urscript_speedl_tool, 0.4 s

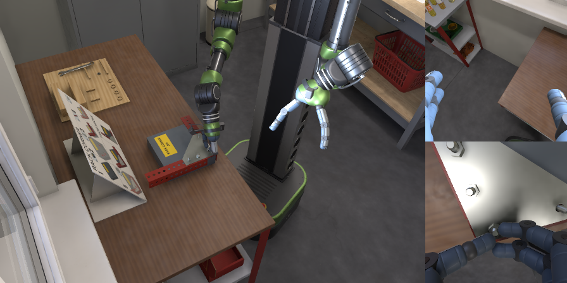R 42 1162 1008, -1 100 2, -29 -2 96, 0, tips 0 -9 129, 12 11 131, -12 2 128. L 272 795 752, -27 77 -59, -85 11 52, 126, tips 0 75 145, 12 -74 147, -12 -74 147. Base. Camera 1229, 3 74 67, 100 -4 0

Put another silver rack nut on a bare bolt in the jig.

speedl(in_tool([0.000, -0.005, 0.000, 0.02, 0.00, 0.37]), a=5) # right
rq_move(248) # right
set_thumb([0.000, -0.025, 0.010]) # right
set_index([0.000, 0.033, 0.015]) # right
set_middle([0.000, 0.009, 0.001]) # right
speedl(in_tool([0.000, 0.000, 0.000, 0.00, 0.00, 0.00]), a=5) # left
rq_move(0) # left
set_thumb([0.000, 0.000, 0.000]) # left
set_index([0.000, 0.000, 0.000]) # left
set_middle([0.000, 0.000, 0.000]) # left
set_base([0.000, 0.000, 0.000])
